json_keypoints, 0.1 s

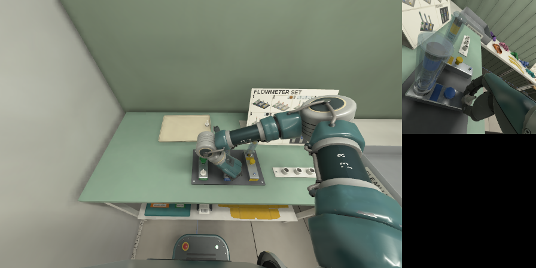R 386 -120 909, 0 0 -100, -24 -97 0, 19, tips 15 31 124, 24 63 126, 7 66 125, -10 41 58, -22 41 53. Base. Camera 132 -2 1478, 64 1 -77, 2 -100 0
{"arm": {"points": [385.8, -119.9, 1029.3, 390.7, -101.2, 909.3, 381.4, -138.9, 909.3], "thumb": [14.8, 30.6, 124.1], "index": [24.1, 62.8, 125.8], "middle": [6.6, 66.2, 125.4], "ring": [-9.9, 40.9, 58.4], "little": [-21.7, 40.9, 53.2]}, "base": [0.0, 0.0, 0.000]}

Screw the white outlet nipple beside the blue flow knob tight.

{"arm": {"points": [385.2, -119.2, 1029.7, 393.3, -110.5, 909.7, 377.1, -128.1, 909.7], "thumb": [17.3, 46.0, 119.2], "index": [22.3, 53.3, 122.5], "middle": [6.3, 58.0, 122.2], "ring": [-10.0, 41.4, 56.3], "little": [-21.5, 41.4, 51.9]}, "base": [0.0, -0.1, 0.000]}
